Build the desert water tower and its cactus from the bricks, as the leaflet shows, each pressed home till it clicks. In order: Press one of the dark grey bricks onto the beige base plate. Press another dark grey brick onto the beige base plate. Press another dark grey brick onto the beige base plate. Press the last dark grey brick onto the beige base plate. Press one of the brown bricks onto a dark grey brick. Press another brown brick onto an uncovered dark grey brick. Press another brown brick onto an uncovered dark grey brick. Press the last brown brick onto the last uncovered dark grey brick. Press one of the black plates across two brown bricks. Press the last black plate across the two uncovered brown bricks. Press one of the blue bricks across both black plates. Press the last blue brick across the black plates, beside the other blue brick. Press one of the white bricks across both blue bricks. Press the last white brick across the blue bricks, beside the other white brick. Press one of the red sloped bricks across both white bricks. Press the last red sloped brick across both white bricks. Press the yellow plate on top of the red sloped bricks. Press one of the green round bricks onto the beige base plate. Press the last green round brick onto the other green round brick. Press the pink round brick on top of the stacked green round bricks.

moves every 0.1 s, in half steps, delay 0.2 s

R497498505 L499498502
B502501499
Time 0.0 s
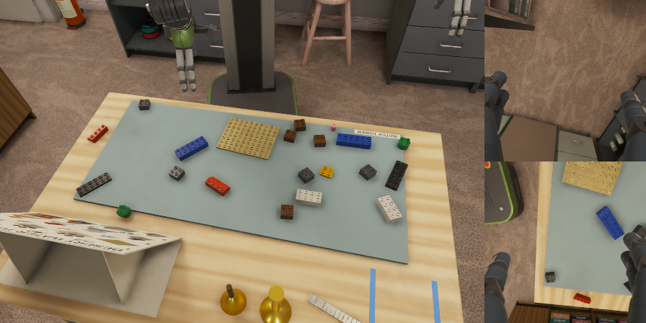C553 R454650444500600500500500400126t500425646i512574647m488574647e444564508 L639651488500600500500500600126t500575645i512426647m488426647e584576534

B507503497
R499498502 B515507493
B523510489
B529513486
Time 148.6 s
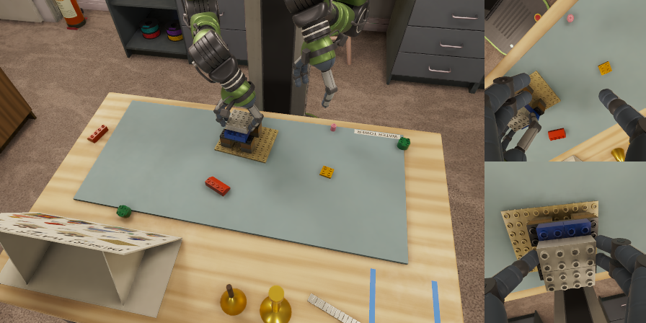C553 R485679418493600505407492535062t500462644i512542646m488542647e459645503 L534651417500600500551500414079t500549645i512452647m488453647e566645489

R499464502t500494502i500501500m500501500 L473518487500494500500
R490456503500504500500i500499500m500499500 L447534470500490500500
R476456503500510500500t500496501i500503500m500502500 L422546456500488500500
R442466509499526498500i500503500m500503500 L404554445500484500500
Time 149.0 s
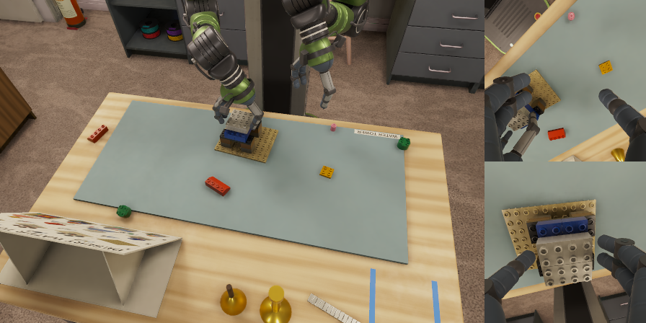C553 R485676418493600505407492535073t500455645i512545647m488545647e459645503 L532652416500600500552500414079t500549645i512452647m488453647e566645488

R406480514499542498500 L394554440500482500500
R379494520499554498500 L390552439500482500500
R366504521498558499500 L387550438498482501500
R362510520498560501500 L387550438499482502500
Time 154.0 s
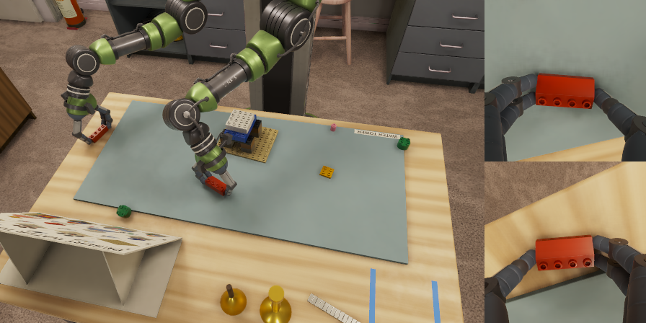C553 R370699435500600500551500586061t500460646i512538647m488538647e447644504 L469696379500600500579500439061t500539646i512461647m488461647e519623446

R502448501t500538488i500472493m500473493 L523410548500540500500t500463487i500528493m500528493
R502460501t500536488m500472493 L536416573500562500500i500528493
R502474501t500536488i500470492m500470492 L546428591500578500500t500465487i500530492m500530492
L550438596500582500500t500465488
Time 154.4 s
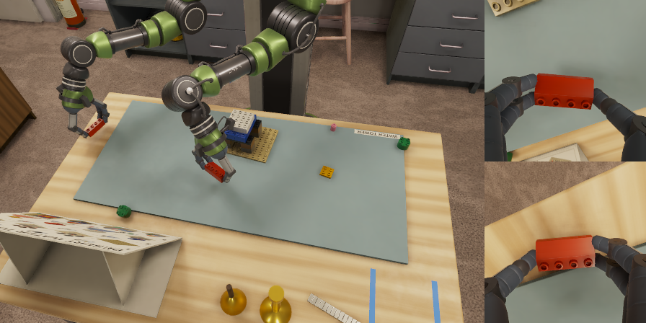C553 R370691435500600500551500586057t500463645i512537647m488537647e446644504 L472682386500600500566500425057t500536644i512462646m488462647e526631455

L548452590499578498500
L540464578499568498500
L530476558499550498500
L520486538500534500500
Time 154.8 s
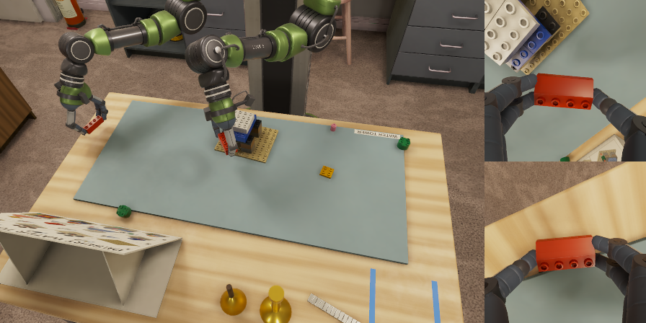C553 R371689435500600500551500586057t500463645i512537647m488537647e446644504 L478674399500600500531500405057t500536644i512462646m488462647e538639465

L511492522
hold
hold
L502500501502502499500
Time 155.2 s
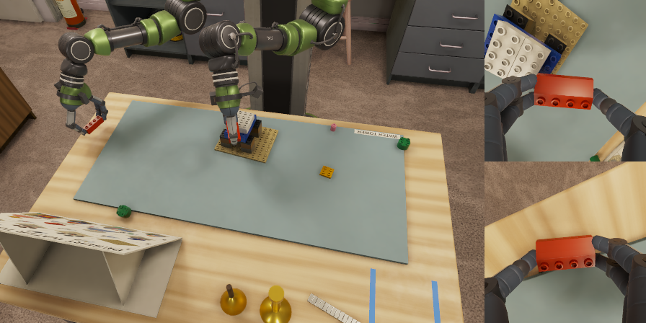C553 R370689435500600500551500586057t500463645i512537647m488537647e446644504 L481671405500600499512499401057t500536644i512462646m488462647e545642472

hold
hold
hold
hold
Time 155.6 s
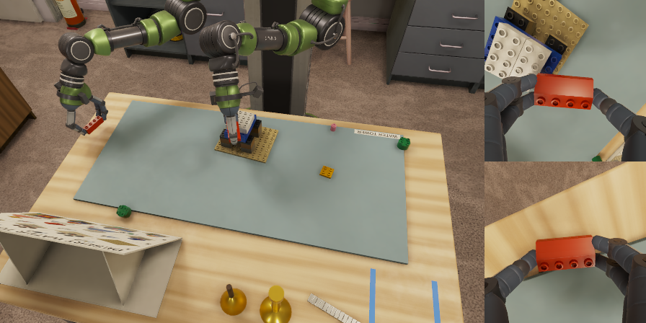C553 R370689435500600500551500586057t500463645i512537647m488537647e446644504 L482671405501600500511500401057t500536644i512462646m488462647e545642472

R502500501
Re500490500 Le503490503
Re500482500 L502500501e506484505
Re500474500 Le508476506
Re500470500 Le508472506
Re500464500 Le508466506
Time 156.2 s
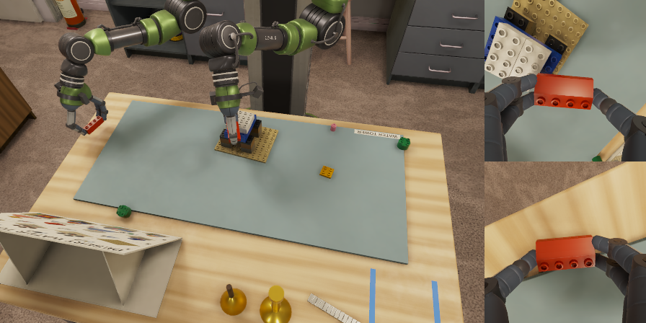C553 R371689435500600500551500586057t500463645i512537647m488537647e446643504 L481671405501600500511500401057t500536644i512462646m488462647e545641472

Re500460500 Le508462506
Re500454500 L501500502e508458506
R501500502e499450498 Le508454506
Re498448499 Le508450506
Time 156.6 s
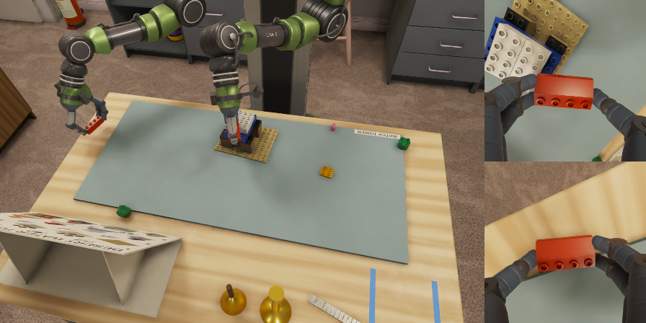C553 R371689435501600500551500586057t500463645i512537647m488537647e446637504 L482671405501600500511500401057t500536644i512462646m488462647e547636473

Re497446497 Le508450506
Re497446497 Le507448504
R502498501e496446495 Le506448505
Re494446495 Le505448503
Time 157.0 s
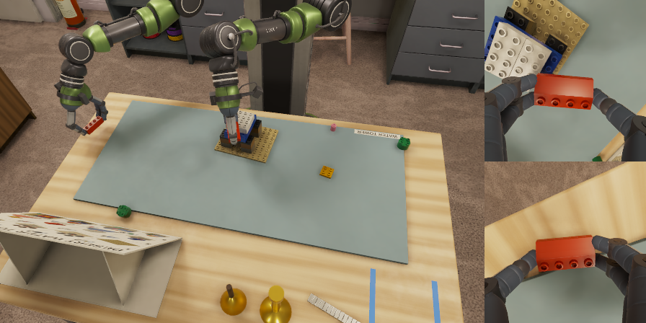C553 R370690435501600500551500586057t500463645i512537647m488537647e446629504 L481671405501600500511500401057t500536644i512462646m488462647e548628474

Re494446493 L502498501499500502500e503448503
Re492446494 Le502448501
Re491444492 Le500448500
Re489444491 Le498446499
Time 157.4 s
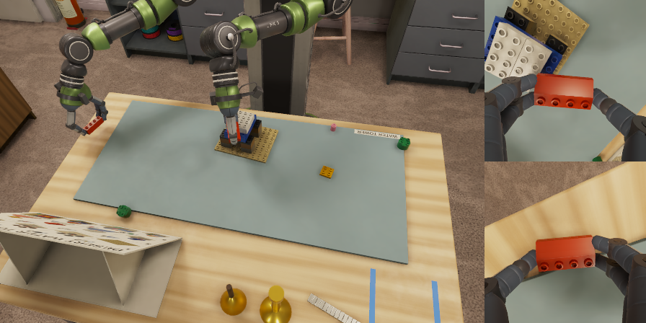C553 R370690435501600500551500586057t500463645i512537647m488537647e445620504 L481672405501600500511500401057t500536644i512462646m488462647e548619474

Re489446491 Le497446497
R502496501e489452491 Le495452497
Re491460490 Le495460497
Re491468492 Le495470497
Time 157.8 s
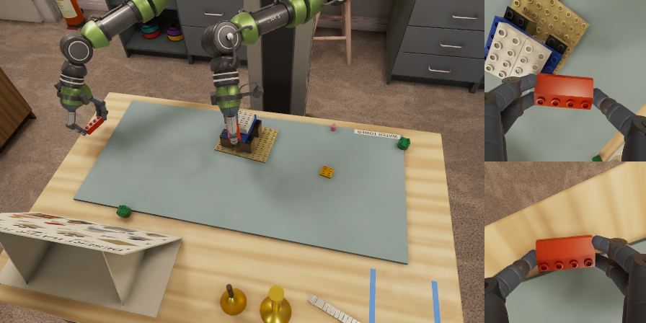C553 R370690435501600500551500586057t500463645i512537647m488537647e444610502 L482671405500600500511500401057t500536644i512462646m488462647e549610475

L502496501
R502496501e494482495 Le497482497
hold
hold
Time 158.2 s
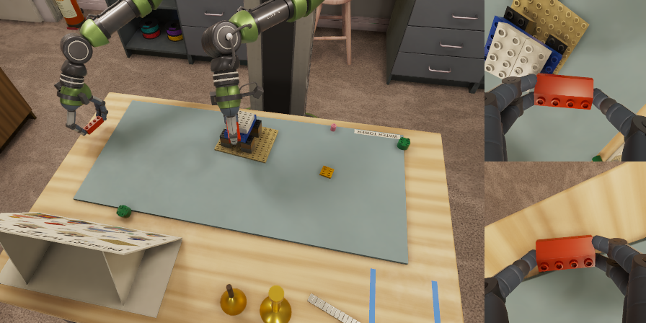C553 R371690435501600500551500586057t500463645i512537647m488537647e443604501 L481671405500600500511500401057t500536644i512462646m488462647e548604474

hold
hold
L508494512500510500500
L514490525500522500500
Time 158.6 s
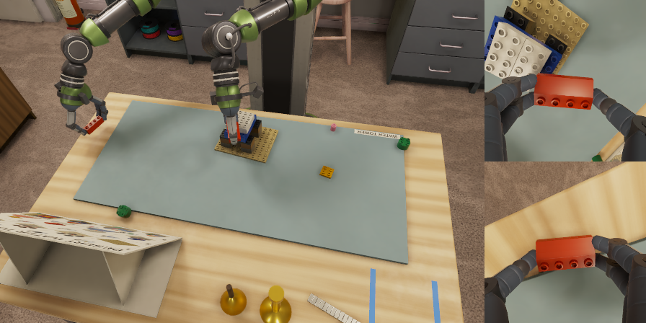C553 R371690435500600500551500586057t500463645i512537647m488537647e442603501 L481671405500600500511500401057t500536644i512462646m488462647e548603474

L525486547502542499500
L532484566502556501500
L536490571502562501500
L534500563502556501500
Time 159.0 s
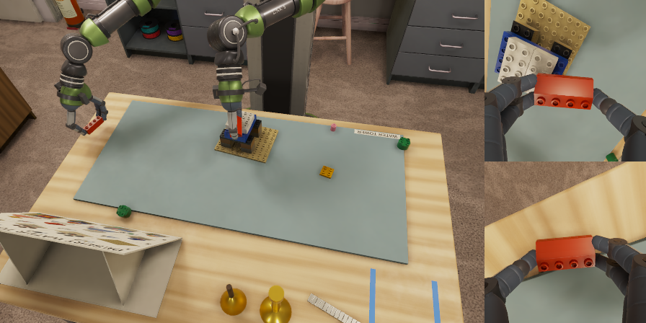C553 R370690435500600500551500586057t500463645i512537647m488537647e442603501 L484670410500600500496500400057t500536644i512462646m488462647e552604477

L523512543502540499500
L514518525500524500500
hold
L504508505
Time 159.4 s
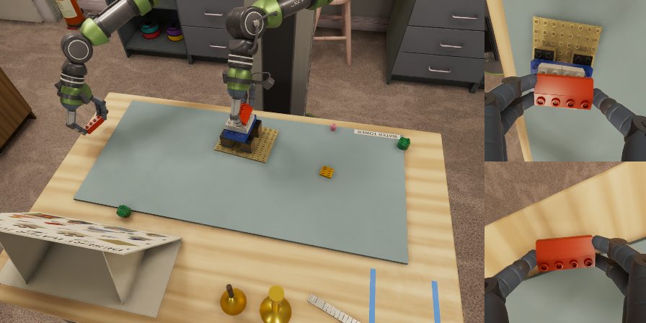C553 R371689435500600500551500586057t500463645i512537647m488537647e442603501 L489671420500600501466501406057t500536644i512462646m488462647e564605486

hold
hold
Lt500466489i500531492m500531492
hold
L502502501501500502500
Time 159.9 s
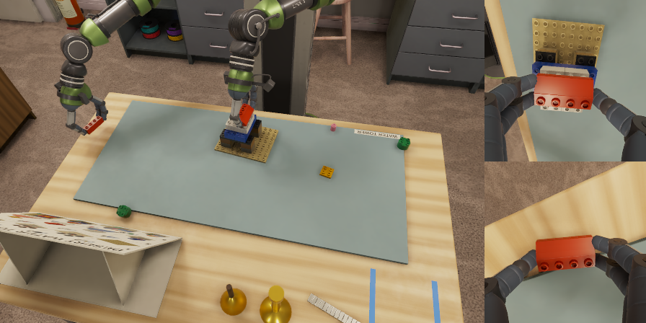C553 R371689435500600500551500586057t500463645i512537647m488537647e442603501 L489672420500600501464501407057t500536644i512462646m488462647e564605486

L503506503501500504500
L503510503
L503512503
L503510503
L505506503
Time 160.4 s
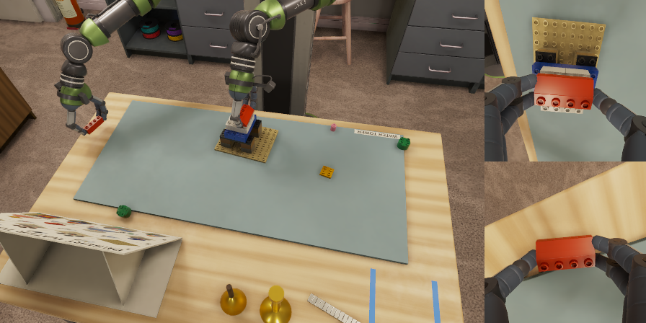C553 R371689435500600500551500586057t500463645i512537647m488537647e442603501 L489673420499600502464501407057t500536644i512462646m488462647e565605487

Rt500535489i500469491m500469491 L503502503
L501500504
L499500502
L498502499
